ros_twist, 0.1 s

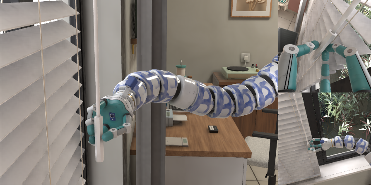R 174 779 1216, -49 85 -17, 87 50 -1, 13, tips 0 -22 146, 8 7 145, -7 7 144. Camera -456 1220 1503, 72 -65 -25, -67 -75 0

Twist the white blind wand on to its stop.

twist: {linear: {x: -0.009, y: 0.001, z: 0.000}, angular: {x: -0.01, y: 0.01, z: -0.18}}
gripper: {position: 0.000}
thumb: {thumb_x: 0.000, thumb_y: 0.008, thumb_z: -0.011}
index: {index_x: 0.000, index_y: 0.000, index_z: 0.000}
middle: {middle_x: 0.000, middle_y: 0.000, middle_z: 0.000}
